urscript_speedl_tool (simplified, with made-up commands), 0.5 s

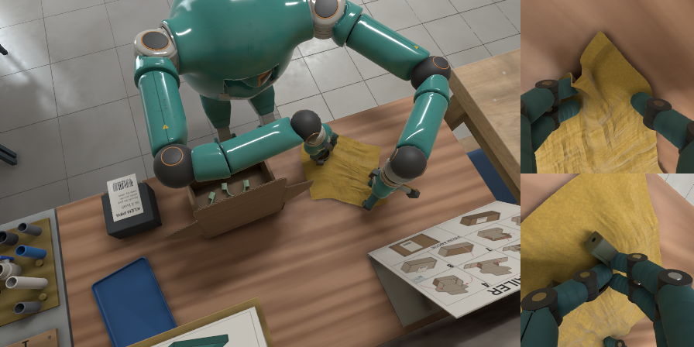R 202 834 402, 39 90 19, 58 -40 71, 0, tips 0 -5 143, 12 6 146, -12 8 147. L 324 850 265, 0 100 1, -52 0 -85, 44, tips 0 30 144, 12 -30 145, -12 -32 145. Base. Camera 1646, 1 93 36, 100 -1 0

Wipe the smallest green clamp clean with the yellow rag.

right: speedl(in_tool([-0.119, -0.021, 0.041, -0.07, 0.02, -0.01]), a=5)
right: rq_move(255)
right: set_thumb([0.000, -0.003, 0.003])
right: set_index([0.000, 0.003, 0.002])
right: set_middle([0.000, 0.004, 0.002])
left: speedl(in_tool([0.000, 0.000, 0.000, 0.00, 0.00, 0.00]), a=5)
left: rq_move(159)
left: set_thumb([0.000, 0.000, 0.000])
left: set_index([0.000, 0.000, 0.000])
left: set_middle([0.000, 0.000, 0.000])
set_base([0.000, 0.000, 0.000])
